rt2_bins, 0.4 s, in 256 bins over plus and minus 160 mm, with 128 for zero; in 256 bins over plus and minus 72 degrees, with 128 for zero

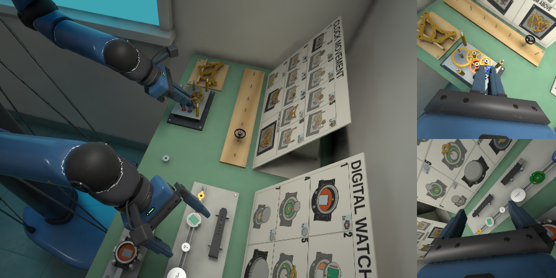R 468 -355 986, 60 -22 -77, -71 -59 -39, 94. L 469 47 945, 66 11 -75, 16 -99 0, 12. Base. Camera 478 -520 1520, 8 58 -81, 100 -6 5

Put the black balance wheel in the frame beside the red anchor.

0 128 129 135 129 128 127 0 128 128 136 128 128 128 221 128 128 128
